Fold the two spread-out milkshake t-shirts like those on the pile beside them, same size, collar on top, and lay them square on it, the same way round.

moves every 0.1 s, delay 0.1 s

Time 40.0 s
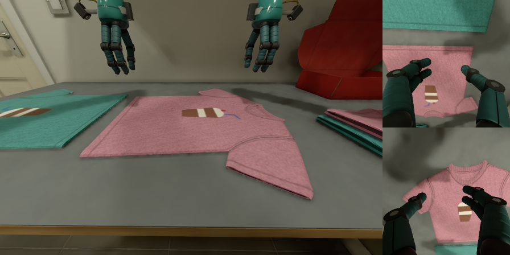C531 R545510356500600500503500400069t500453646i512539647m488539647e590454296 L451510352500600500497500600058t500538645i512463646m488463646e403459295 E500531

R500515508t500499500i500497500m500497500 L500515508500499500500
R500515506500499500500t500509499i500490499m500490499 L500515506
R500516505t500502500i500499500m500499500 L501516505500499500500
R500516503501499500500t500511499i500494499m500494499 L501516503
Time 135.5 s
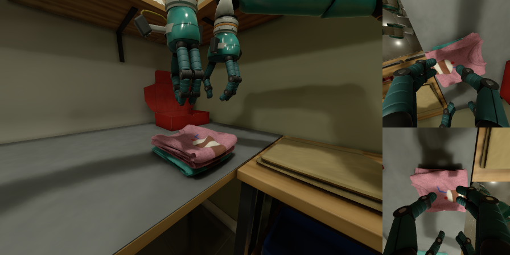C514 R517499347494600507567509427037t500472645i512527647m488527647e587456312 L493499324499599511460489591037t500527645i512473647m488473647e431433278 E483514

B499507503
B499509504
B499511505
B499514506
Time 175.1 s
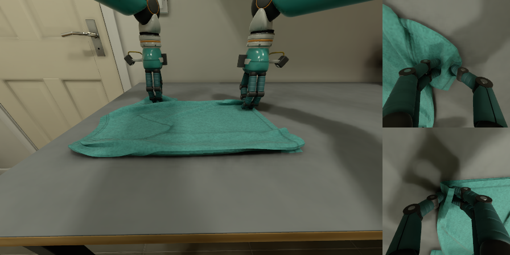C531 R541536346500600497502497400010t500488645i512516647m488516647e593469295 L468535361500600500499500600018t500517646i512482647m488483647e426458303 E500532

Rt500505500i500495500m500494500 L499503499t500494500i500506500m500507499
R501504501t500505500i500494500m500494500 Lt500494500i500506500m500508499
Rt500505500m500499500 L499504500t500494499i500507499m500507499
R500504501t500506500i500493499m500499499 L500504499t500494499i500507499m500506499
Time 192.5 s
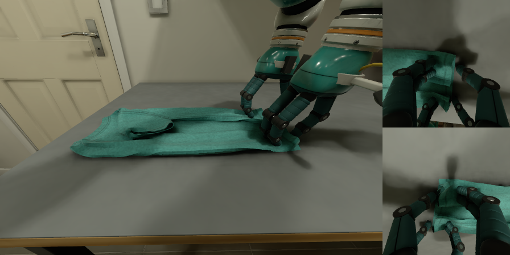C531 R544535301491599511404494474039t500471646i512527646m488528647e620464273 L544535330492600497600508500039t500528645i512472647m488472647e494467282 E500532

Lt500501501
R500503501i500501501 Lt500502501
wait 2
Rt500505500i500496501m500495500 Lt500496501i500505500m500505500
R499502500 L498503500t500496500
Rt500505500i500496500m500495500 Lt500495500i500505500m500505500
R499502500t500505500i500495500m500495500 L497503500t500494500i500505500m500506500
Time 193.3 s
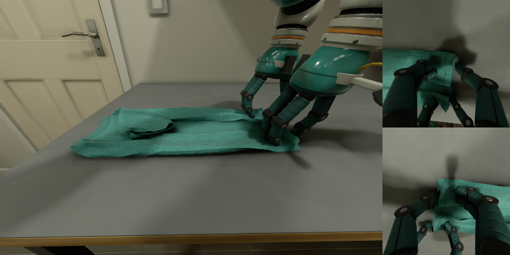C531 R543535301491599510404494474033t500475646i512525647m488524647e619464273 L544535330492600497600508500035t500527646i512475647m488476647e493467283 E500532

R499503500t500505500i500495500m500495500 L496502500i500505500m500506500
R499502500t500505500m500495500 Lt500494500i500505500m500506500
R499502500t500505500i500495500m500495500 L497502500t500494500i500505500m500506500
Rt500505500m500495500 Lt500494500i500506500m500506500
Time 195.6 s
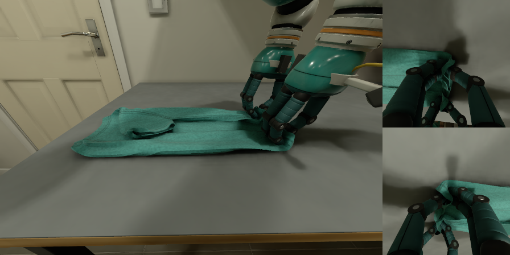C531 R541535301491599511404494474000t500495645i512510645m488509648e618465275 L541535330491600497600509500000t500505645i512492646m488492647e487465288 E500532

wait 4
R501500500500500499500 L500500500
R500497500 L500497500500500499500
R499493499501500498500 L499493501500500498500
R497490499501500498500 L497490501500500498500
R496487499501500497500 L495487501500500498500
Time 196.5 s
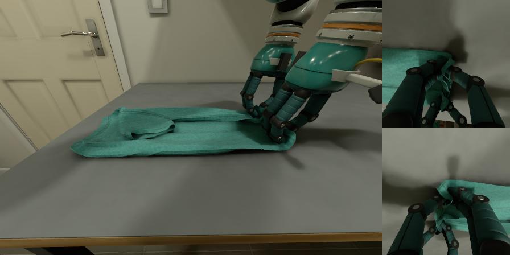C531 R541534301492599511404495474000t500495645i512510645m488509648e617464275 L541533330493600497600507499000t500505645i512492646m488493647e484464290 E500532

R495485499501500497500 L494486500500500497500
R494483500501500497500 L493484500500500497500
R492483500501500497500 L492483500499500497500
R489481499500500496500 L490481500499500497500
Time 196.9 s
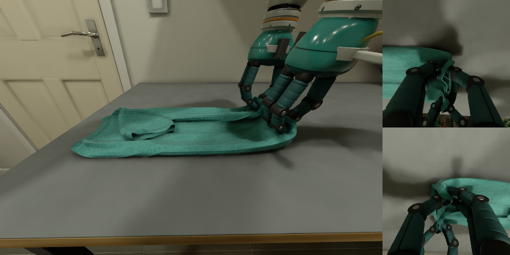C531 R539527301496599513403500474000t500495645i512510645m488509648e615462278 L539527330496600497600504499000t500505645i512492646m488493647e477459294 E500532

R486479499500500496500 L487479500500500496500
R483478500500500496500 L483478500500500496500
R482479500500500496500 L481479500500500496500
R481480499499499496500 L481480500500500496500
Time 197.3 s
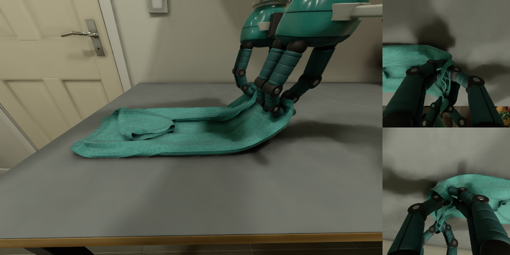C531 R534518301502599514404506474000t500495645i512510645m488509648e607459285 L533518330502600497600498499000t500505645i512492646m488493647e466452299 E500532

R480480499499499496500e474487517 L481480500499500497500
R479480499500499496500 L480479500499500497500
R479480499500498497500 L479479500500500497500
R477480500500498497500 L477481500500500497500
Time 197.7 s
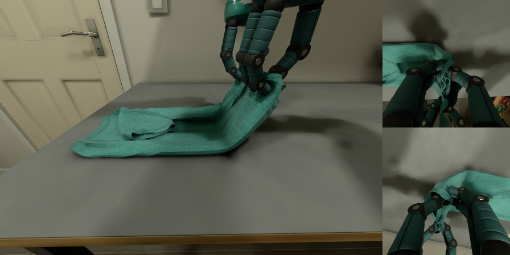C531 R526509300508599513404511473000t500495645i512510645m488509648e596454293 L525509330507600497600493499000t500505645i512492646m488493647e453447301 E500532

R476482500500498497500e469482511 L477483500500499497500
R475486499499498497500e470475508 L476486500499499497500
R475489499499498497500e470475506 L475489500499500497500
R474493499500498497500e469478505 L474493500
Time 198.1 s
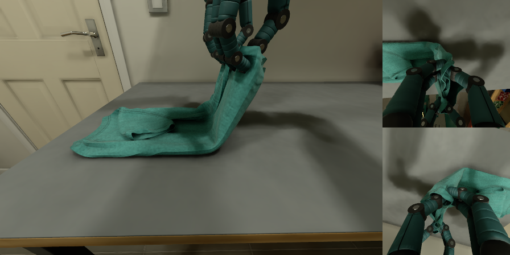C531 R516502300512598513406516470000t500495645i512510645m488509648e583446297 L515501330512599497599488500000t500505645i512492646m488493647e440443302 E500532

R473497499500498497500e467486505 L474497500500500498500
R473498499500498497500e468493505 L473498500500500497500
R472499500500498498500e468491503 L472499500500500497500
R471501500499499498500e467486500 L471502500500500498500
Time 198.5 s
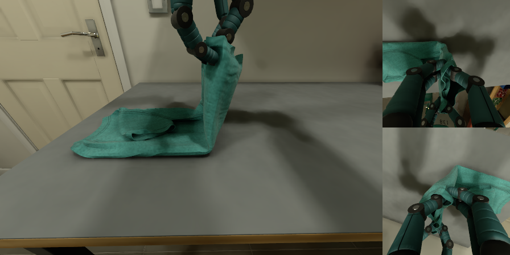C531 R504500300517598514408520467000t500495645i512510645m488509648e569439299 L504499329516599497599484500000t500505645i512492646m488493647e427442301 E500532

R471499499500499498500e465489499 L471499500500500498500
R471498499500498498500 L472498500500500497500
R473502499499498497500 L473502500
R473502500500499497500 L474501501500500497500
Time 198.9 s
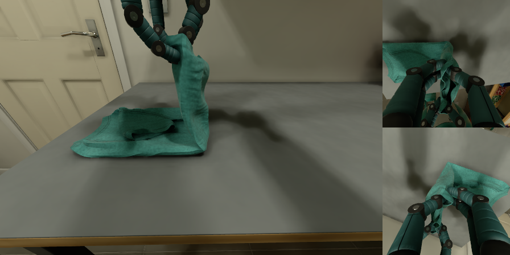C531 R492500300520597513409523465000t500495645i512510645m488509648e555435300 L492499329520598497598480500000t500505645i512492646m488493647e413443298 E500532

R474505499500500497500e468496495 L474505500500500497500
R475508499500501497500e468494493 L474509499500499497500
R475512499e470498493 L475512500500499497500
R476516499500500498500e469509495 L476516500499500497500
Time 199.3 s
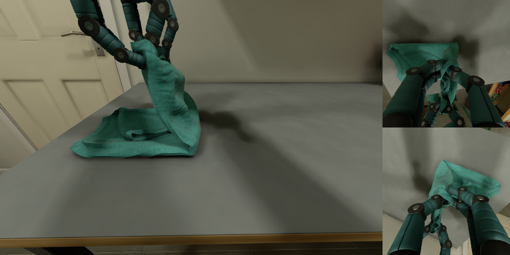C531 R481502300525596513411528465000t500495645i512510645m488509648e540434298 L480501329524597497597476500000t500506645i512492646m488493647e402445293 E500532

R476517500500500497500e470511494 L477517501500500497500
R477520499500500497500e470515494 L477520500500500497500
R477519499501500497500 L477518500500500497500
R479519499501501497500 L478519500500500497500
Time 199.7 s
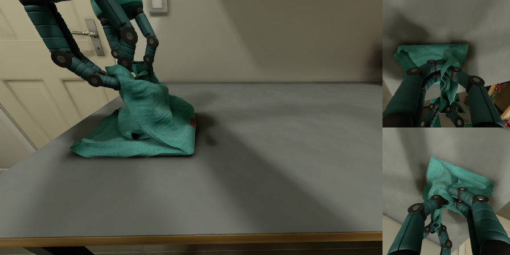C531 R470509300529595513412531465000t500495645i512509645m488509648e527439295 L470508329528596497596472500000t500506645i512492646m488493647e393449288 E500532

R479518499500501498500 L479518500500500497500
R480518499500501498500 L481518500500500497500e485506488
R482518499501501498500 L483517500500500497500e487505489
R484517499501501498500 L484516500500500498500e490505491
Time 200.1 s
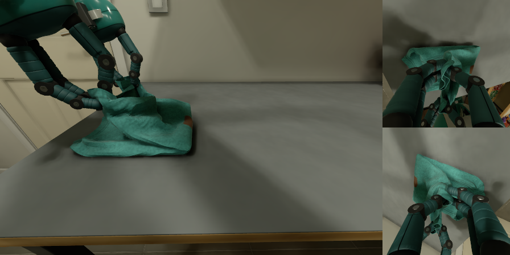C531 R461517300533594513413535466000t500495645i512509645m488509648e515445291 L461516329533594497595467500000t500506645i512493646m488493647e385453283 E500532

R486516500500501498500 L485515500500499498500
R488514500500501499500 L488515501500499498500
R490513500500501499500 L490514500500500498500
R491511500501501499500 L492510501
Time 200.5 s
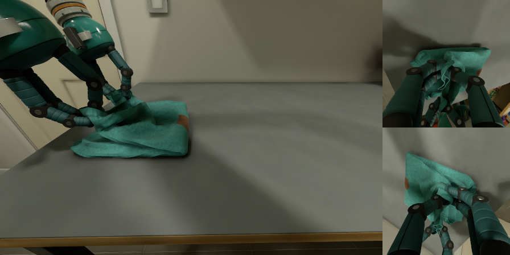C531 R455524299536592513413538468000t500495645i512509645m488509648e507452286 L455523329536593497593464501000t500506645i512493646m488493647e381456279 E500532

R492510499 L492509500500500499500
R494508499 L494507500
R496506500500501499500 L496506501
R498503500 L498503501
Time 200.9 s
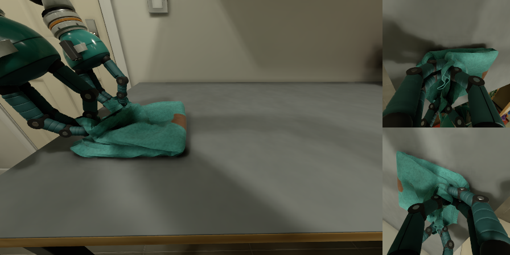C531 R452528299537592513413539469000t500495645i512509645m488509648e502455283 L452527329537593497593463500000t500506645i512493646m488493647e379458278 E500532

hold
hold
hold
hold
hold
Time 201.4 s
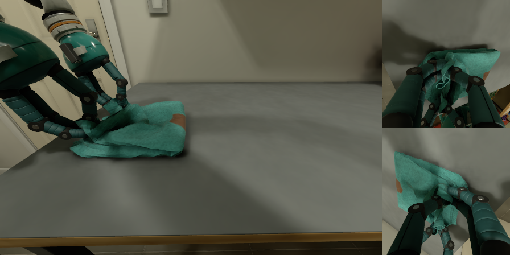C531 R451529299538592513414540470000t500495645i512509645m488509648e501456282 L451528329537593497593463500000t500506645i512493646m488493647e379458278 E500532

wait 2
R499500500500499501500t500524485 L499500500i500519490
R498499500500499502500t500515491i500491496m500485492 L498499500500500501500t500484489i500511494m500515492
R498499500t500497498i500503500m500501497 L498499500t500502497i500497499m500498498
R498499499500500501500t500483501i500511502m500512499 L498499500500500501500t500515500i500487501m500487500
R498499499500500502500t500481501i500513502m500514500 L497500500500499502500t500517501i500484502m500484500
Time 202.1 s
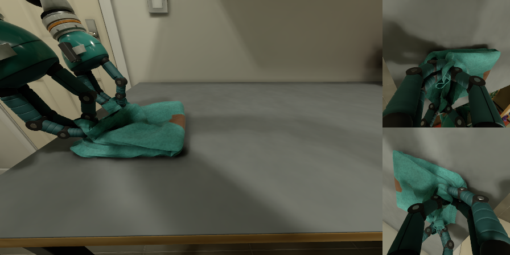C531 R451529300536592514413539469000t500495644i512510645m488509647e502456282 L450528329536593497593464500000t500507645i512493645m488493646e379458277 E500532

R498499500500500502500t500481502i500511502m500514501 L497499500t500517502i500486502m500485501
R498499501500500502500t500493500i500505500m500506500 L498499500500500502500t500507500i500494500m500493500
R498499500500500502500t500499500i500502500 L498500500t500502500i500498500m500498500
R498499500500500502500 L498500499500500501500t500499500
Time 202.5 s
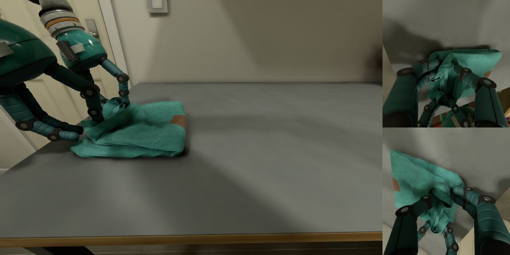C531 R450528299534593513412536469030t500475646i512522647m488523647e502455283 L449527329534594497594466501029t500524646i512478647m488477647e379457277 E500532

R498499501 L498500499500500502500m500501500
R498499501500500501500t500501500 L498499500
R498499500500500502500 L498499500500500501500
hold
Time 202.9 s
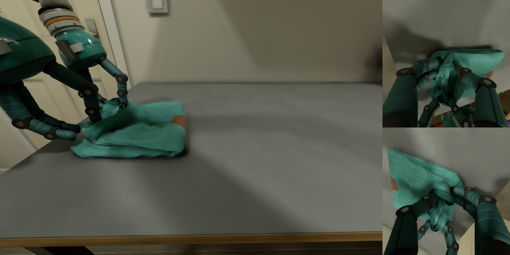C531 R449528299532594513411534469028t500477645i512522646m488522646e503455283 L448527329532595497595468501028t500523646i512478647m488478647e379457277 E500532

hold
hold
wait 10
R498500500500499502500 L498500500500500502500
R495500500500499504500 L496501500500500504500
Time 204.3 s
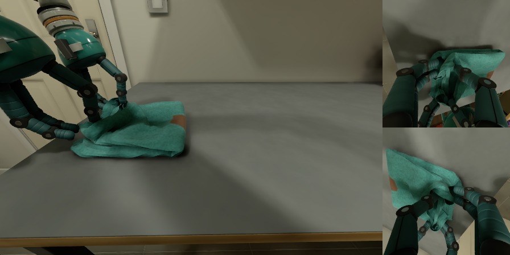C531 R449528299530594513411533469028t500477645i512522646m488522646e503455283 L448527329532595497595468501028t500523646i512478647m488478647e379457277 E500532

R493500500500499506500 L494501500500501507500
R491500500500498507500 L491501500500501509500
R488500500500497510500 L489500500500500511500
R485500500500497512500 L486501500500500512500
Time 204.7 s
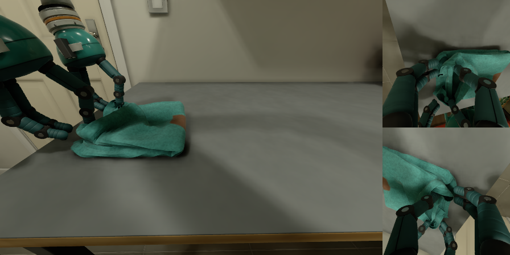C531 R445528299522596514409526467028t500477645i512522646m488522646e505454285 L445528329523597497597477500028t500523646i512478647m488478647e380456278 E500532

R482499500500498513500 L483500500500501514500
R480499500500498513500 L480499500500501514500
R483498500500498513500 L483498500500501513500
R487494500500498511500 L487495499499500511500
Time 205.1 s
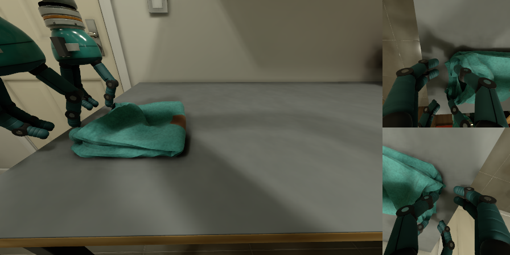C531 R437528299504599514407509463028t500477645i512522646m488522646e508454287 L437528329503600497600497499028t500523646i512478647m488478647e382453280 E500532

R493484500499499506500 L493485499
R497475500 L497475500e499487497
R499474500500500499500 L499473500500500499500e498484495
R501478499 L501478500e499490497
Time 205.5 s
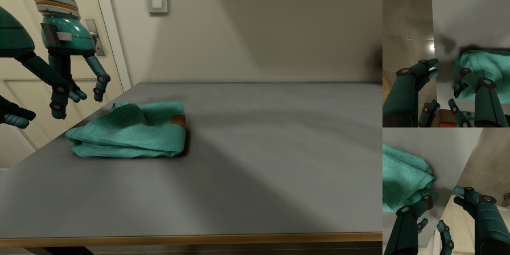C531 R434521299494599514408499462028t500477645i512522646m488522646e511451289 L433521329494600496600506500028t500523646i512478647m488478647e383450281 E500532

R505482500500500499500 L505482500500500499500e501492499
R510485500500501498500 L509486500500500499500e503495502
R515486501 L515486501500500498500
R519489500500500499500 L519489500
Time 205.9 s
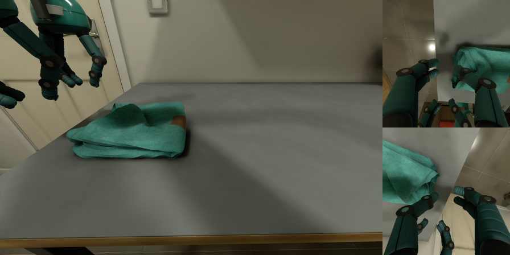C531 R436513299496599514407501462028t500477645i512522646m488522646e513446289 L435513329496600497600504500028t500523646i512478647m488478647e384446280 E500532

R523487501500500499500 L524488501500500499500
R527490500500500498500 L528490500500500499500
R530492501 L531492500500500499500
R532494501500500499500 L531494500500500499500
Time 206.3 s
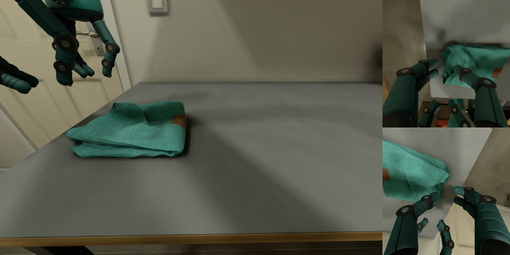C531 R445508299498599514407503463028t500477645i512522646m488522646e521441293 L445508329498600497600502500028t500523646i512478647m488478647e389445284 E500532

R530496501 L529496500500500499500
R526498500499500498500 L526497500500500499500
R520499500 L520499500500500499500
R514500500 L514500500
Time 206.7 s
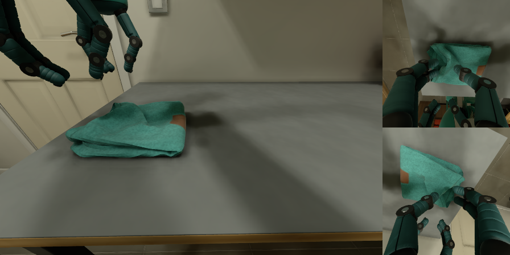C531 R458506299499599514407504463028t500477645i512522646m488522646e533438297 L458506329499600496600501500028t500523646i512478647m488478647e396445290 E500532

R507500500 L507500500
R502500500 L503500500
hold
hold
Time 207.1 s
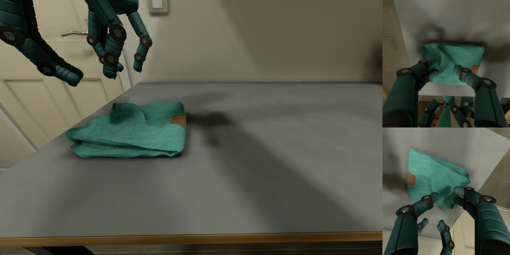C531 R462506299500599514407505463028t500477645i512522646m488522646e536438298 L462506329499600497600501500028t500523646i512478647m488478647e399445292 E500532

R503501499 L503501500
R506501498501500500500 L508503499e504499502
R508501497 L512505498e508498504
R509501496 L515505497
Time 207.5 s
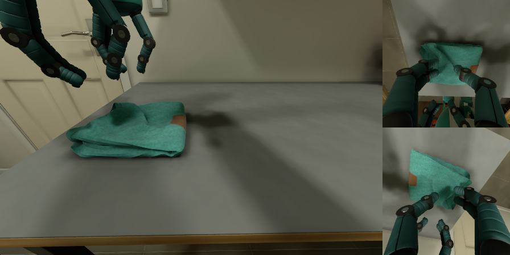C531 R464506299500599514407505462028t500477645i512522646m488522646e537438298 L464507328500600497600500500028t500523646i512478647m488478647e400445292 E500532

R510502495e508487498 L517507496
R512502495e506476494 L518510496499500499500
R513502494501499500500e505467489 L518513496
R513502494e504466487 L516516496
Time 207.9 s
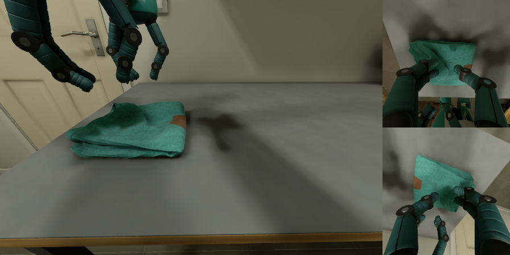C531 R469507297500599515407505462028t500477645i512522646m488522646e541433297 L472511327500600496600500500028t500523646i512478647m488478647e405446295 E500532

R513504495e502471487 L511521495
R512502497501500500500e502476488 L507522496499500499500
R511503498e503484492 L501528496499500497500
R510503499e505489495 L497531496500500496500
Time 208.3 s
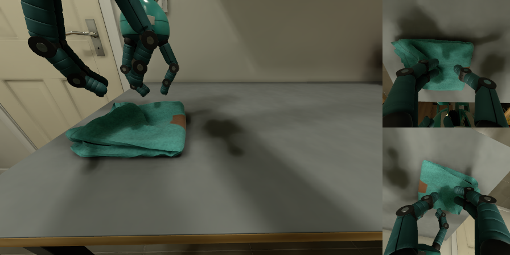C531 R474508295499599516408506462028t500477645i512522646m488522646e542419292 L476519325501600495600499500028t500523646i512478647m488478647e409450297 E500532

R508502499e503492496 L492523497
R507502499e503494497 L488512499500500498500
R505502500e503496498 L480504500
R504502500500500501500e503496498 L472501500500500500500
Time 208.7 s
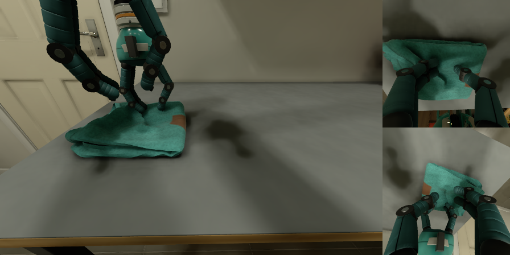C531 R478509295499599516408506462028t500477645i512522646m488522646e543416290 L472528324505600495600495499028t500523646i512478647m488478647e404455296 E500532

R504502501 L466500500
R504501501 L465499499500500501500
R504502501499500501500 L464501499500500502500
R504501501 L464500500
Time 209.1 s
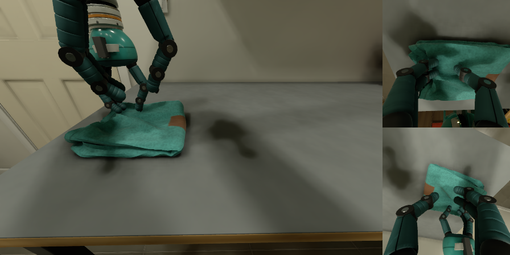C531 R479510295498599516408505462028t500477645i512522646m488522646e545415289 L458528324504600495600496500028t500523646i512478647m488478647e394455290 E500532

R504501501 L464500500500500502500
R504501501499500501500 L466499500
R504501501 L472499501500500502500
R504502501 L481497501
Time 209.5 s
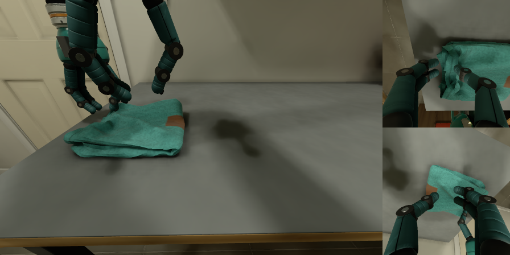C531 R481511295497599515408503462028t500477645i512522646m488522646e548415290 L442528324502600495600498499028t500523646i512478647m488478647e385453283 E500532

R504502501499499501500 L492487502
R505502502 L500476503e501487499
R505501502500500501500 L504472504
R504502502 L506474504500500501500
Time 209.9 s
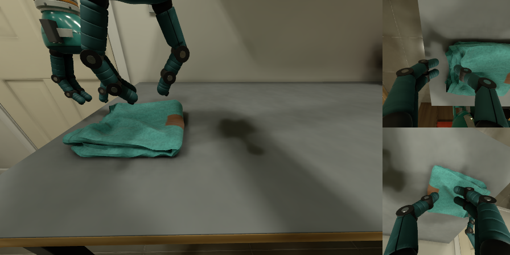C531 R483511296495599514408501461028t500477645i512522646m488522646e550416291 L440521325501600495600499500028t500523646i512478647m488478647e383450280 E500532

R503501502500500501500 L509483504
R503501502499500501500 L513491504500500502500
R503501502499500501500 L517495503500500502500
R503501502499500501500 L522495503501501502500
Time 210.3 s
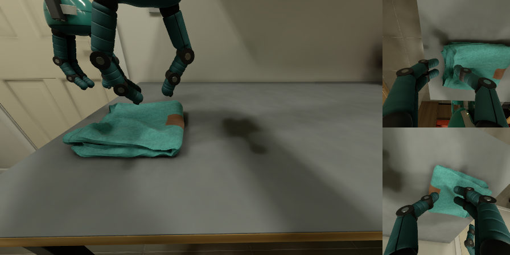C531 R484512297494599513408500461028t500477645i512522646m488522646e553416291 L444514326499600495600501500028t500523646i512478647m488478647e386447283 E500532

R503501501499501501500 L526496503501500502500
R503501501499501501500 L529497503
R503501501 L530498503500500502500
R502500501499500501500 L531499502
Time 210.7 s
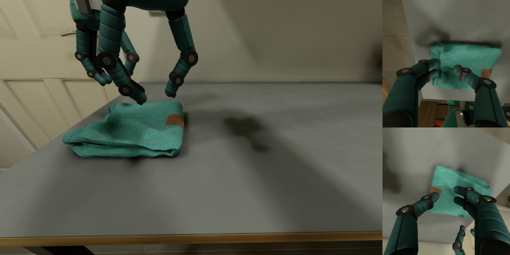C531 R485512297493599512407498462028t500477645i512522646m488522646e555417292 L455513328496600496600504500028t500523646i512478647m488478647e394447289 E500532

R501500501 L529499502500500501500e524497513
L527499502501500501500
R501500500 L524499501
L520500500500500501500
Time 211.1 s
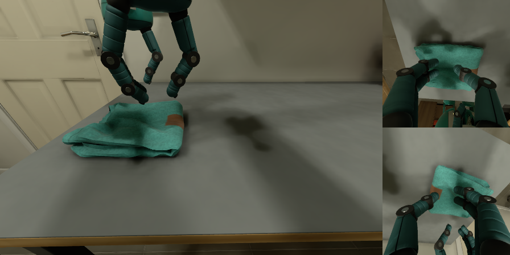C531 R486512297492599511407497462028t500477645i512522646m488522646e556417292 L468512329494600496600506499028t500523646i512478647m488478647e405446295 E500532

R500500500499500501500 L516500501
L512500501
R500500501 L507500500
hold
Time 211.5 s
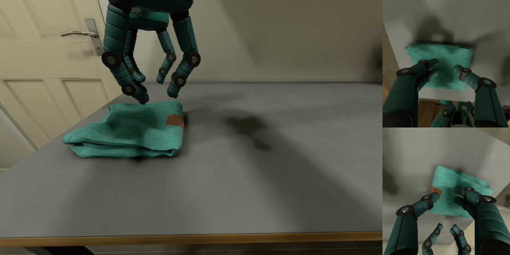C531 R486512297491599510408496462028t500477645i512522646m488522646e557418292 L474512329493600496600507499028t500523646i512478647m488478647e411447298 E500532

hold
hold
R503501500500501500500t500493500i500506500m500506500 L507502500500500501500t500506500i500494500m500493500
R506503500500501501500 L515503500
R510505501500501502500 L523505500501500502500
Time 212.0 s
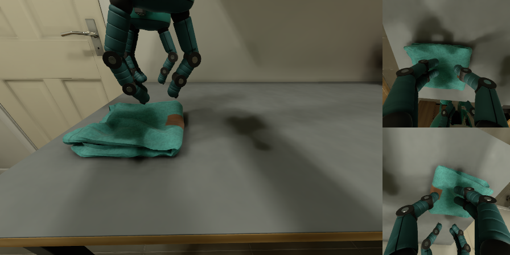C531 R486512298491599510407496463030t500476645i512523646m488523646e557418292 L475512329493600496600507499030t500524646i512477647m488477647e413447298 E500532

R512508501499502502500t500498500e510501500 L528508501501500503500
R511511501499502502500 L527511500501500503500
R508512501499502502500 L522512500501500503500
R504514500499502502500e498498499 L514514500501500503500
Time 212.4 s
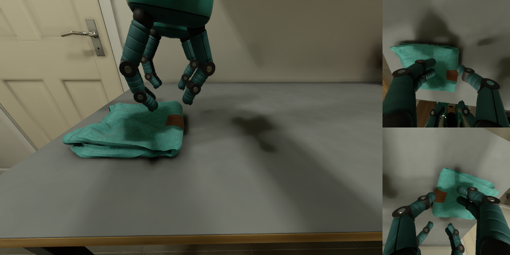C531 R491516298488599510407493465040t500470645i512528646m488528646e561419292 L486516329489599497599511499040t500529646i512472647m488471647e424449301 E500532

R502516500499501502500e485486493 L508515500501500502500
R500519500499501502500e475483491 L503518500501500501500
R499521500e472486492 L501520500501501501500
R499520501499501501500e474492494 L500519500500500501500
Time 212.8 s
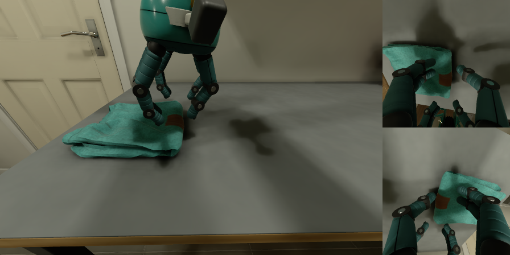C531 R492523298486599508406489467040t500470645i512528646m488528646e556415291 L490522329486599499599514500040t500529646i512472647m488471647e430452303 E500532

R499515501499501501500e480496496 L501514500500500501500
Re489497497 L501507500
R500502500 L500502500
hold
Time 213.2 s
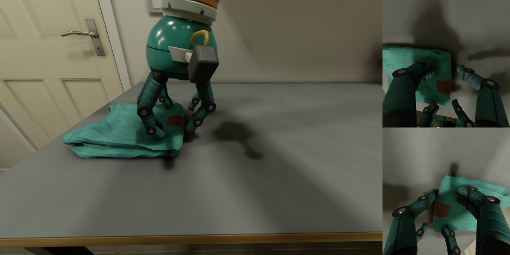C531 R492529298485599507406488469040t500470645i512528646m488528646e548413289 L491528329484599499599516499040t500529646i512472647m488471647e432455303 E500532

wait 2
L500500500
L500501500
R499502500 L499503500
R499503500 L499504500
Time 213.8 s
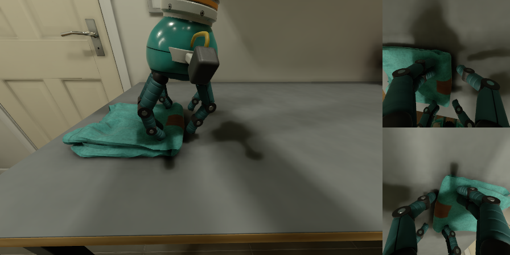C531 R492529298485599507406488469040t500470645i512528646m488528646e548413289 L490529329484599499599516499040t500529646i512472647m488471647e432455303 E500532

R499503500 L499504500
R500502500 L500503500
R500502500 L500503500
R500503500 L500503500
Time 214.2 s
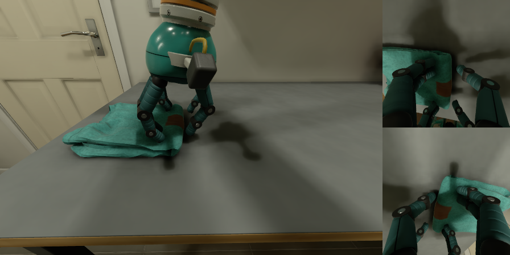C531 R492530298485599507406488469040t500470645i512528646m488528646e547413289 L490530329484599499599516499040t500529646i512472647m488471647e431456303 E500532

R499503501 L499503500
R499502501 L499503500
R500503500 L499503500
R500503500 L500503500
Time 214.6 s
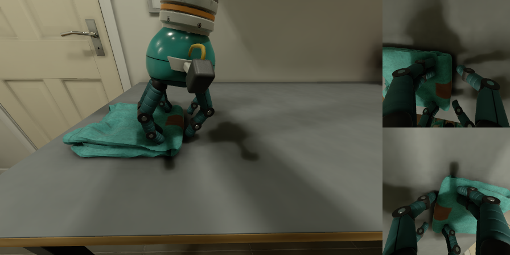C531 R491531298485599507406488469040t500470645i512528646m488528646e545414289 L490531329484599499599516499040t500529646i512472647m488471647e431457303 E500532

R499502500 L500503500
R500502500 L500504500
R500503500 L499503500
R500503500 L499502500
